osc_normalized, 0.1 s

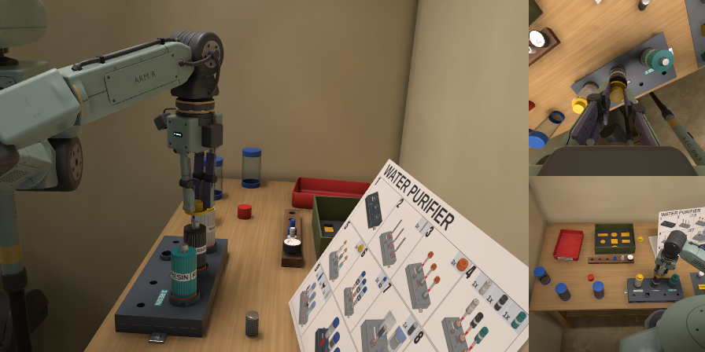R 492 -129 172, 0 1 -100, -71 -71 0, 22. Base. Camera 437 -935 459, 20 94 -29, 98 -20 4

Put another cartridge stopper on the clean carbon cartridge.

[0.002, 0.000, -0.009, 0.000, 0.000, 0.000, 0.98, 0.000, 0.000, 0.000]
